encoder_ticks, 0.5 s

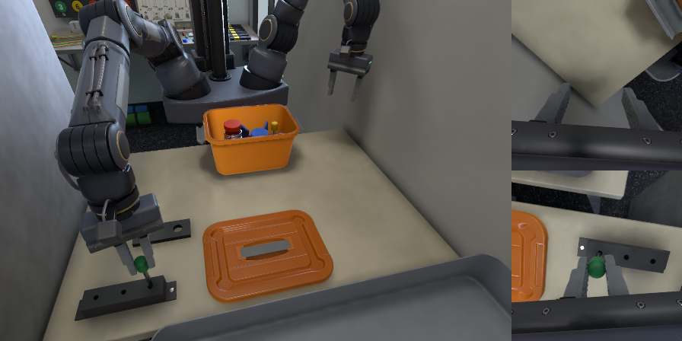R joints 8 66 -5 37 -13 62 -15, 712 -315 120, 20 2 -98, 14 -99 0, 20. L joints 13 10 3 118 -26 51 -48, 360 301 207, 0 0 -100, -81 -59 0, 65. Torso joints 526. Base. Camera 1025 -209 557, -72 25 -64, 32 95 1
2142,2804,1993,2469,1900,2754,1878,20,2198,2158,2080,3393,1753,2633,1500,65,526,0,0,2048

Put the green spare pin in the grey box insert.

2031,2616,1968,2785,1880,2657,1994,0,2198,2158,2080,3393,1753,2633,1500,65,526,0,0,2048
